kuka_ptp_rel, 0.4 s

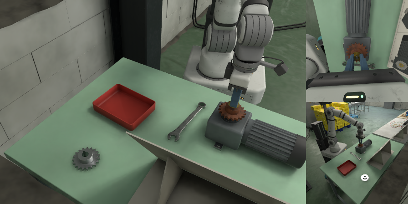R joints -10 5 114 0 61 110, 470 69 146, 0 0 -100, 98 -18 0, 16. Torso joints 401. Camera 1118 -13 686, -72 -18 -67, -26 97 1

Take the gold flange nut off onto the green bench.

PTP_REL {A1 0.10, A2 -0.02, A3 -0.01, A4 0.23, A5 0.06, A6 -46.87}
GRIP(10.5)
